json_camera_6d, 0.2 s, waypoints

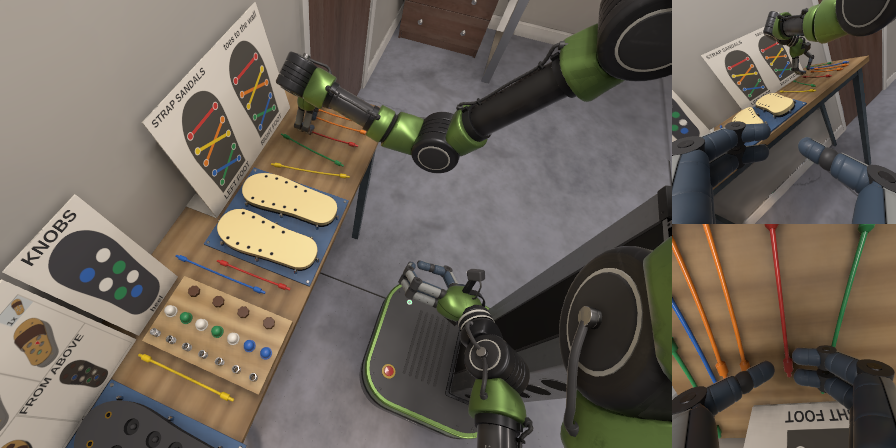R -72 -284 1000, -6 44 89, -39 81 -43, 17, tips 0 -18 129, 12 16 131, -12 16 131. L 154 83 711, -65 -56 52, 70 -17 69, 27, tips 0 22 129, 12 -21 131, -12 -21 131. Base. Camera 1586, 3 -49 -87
{"right": {"position": [-0.072, -0.284, 1.000], "rotation": [0.919, 0.375, -0.119, -0.388, 0.814, -0.431], "gripper": 0.017, "thumb": [0.000, -0.018, 0.129], "index": [0.012, 0.016, 0.131], "middle": [-0.012, 0.016, 0.131]}, "left": {"position": [0.154, 0.083, 0.711], "rotation": [0.300, -0.813, -0.499, 0.700, -0.168, 0.694], "gripper": 0.027, "thumb": [0.000, 0.022, 0.129], "index": [0.012, -0.021, 0.131], "middle": [-0.012, -0.021, 0.131]}, "base": [0.000, 0.000, 0.000]}

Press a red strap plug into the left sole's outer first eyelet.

{"right": {"position": [-0.071, -0.270, 1.018], "rotation": [0.925, 0.362, -0.113, -0.374, 0.820, -0.434], "gripper": 0.017, "thumb": [0.000, -0.018, 0.130], "index": [0.012, 0.016, 0.131], "middle": [-0.012, 0.016, 0.131]}, "left": {"position": [0.154, 0.083, 0.711], "rotation": [0.301, -0.813, -0.499, 0.700, -0.168, 0.695], "gripper": 0.027, "thumb": [0.000, 0.023, 0.129], "index": [0.012, -0.022, 0.131], "middle": [-0.012, -0.021, 0.131]}, "base": [0.000, 0.000, 0.000]}
